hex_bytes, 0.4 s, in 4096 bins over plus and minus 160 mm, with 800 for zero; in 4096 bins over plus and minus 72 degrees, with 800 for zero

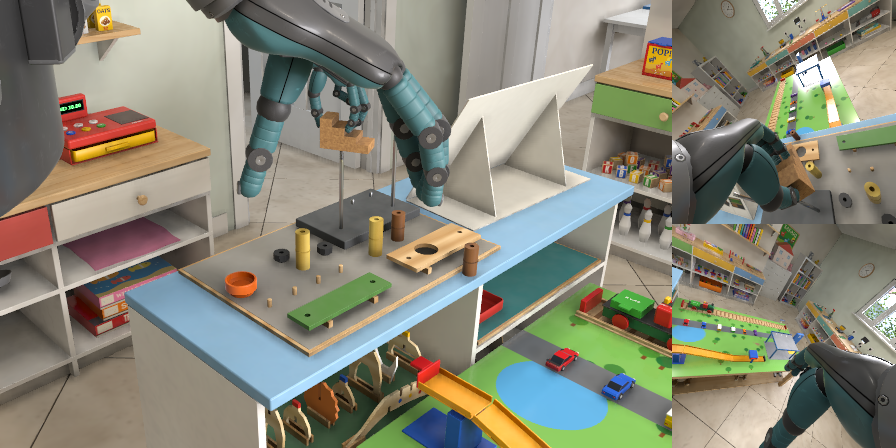R 2 197 469, 0 100 0, 100 0 7, 96, tips 15 -12 123, 21 106 124, 4 106 125, -13 107 122. L 3 427 1271, -1 100 0, -95 -1 32, 39, tips 15 -20 124, 24 -73 125, 6 -73 125, -11 -43 56. Base. Camera 682, 0 44 90, 100 -1 0

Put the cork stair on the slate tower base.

8008008008008008000008008008008008008008008008008008008006247C27958007FA623C04800800800800800800800800800800800800800800800
